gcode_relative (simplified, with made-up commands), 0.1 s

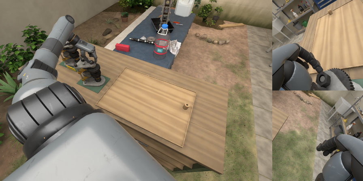R 487 -380 331, 0 0 -100, 100 0 0, 96, tips 17 -13 122, 29 106 123, 6 107 125, -18 107 121. L 356 683 209, 0 -2 -100, -69 72 -2, 19, tips 17 -20 124, 25 -68 125, 6 -44 67, -13 -40 59. Base. Head 43 54. Camera 104 50 720, 43 40 -81, 68 -73 0

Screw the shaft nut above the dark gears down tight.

T2 G91 G1 X0.0 Y0.0 Z0.0 A0.0 B0.0 C1.7 S19.2
T2 M100 (middle) 0.0 0.0 1.8
T2 M100 (ring) 0.0 0.1 1.8
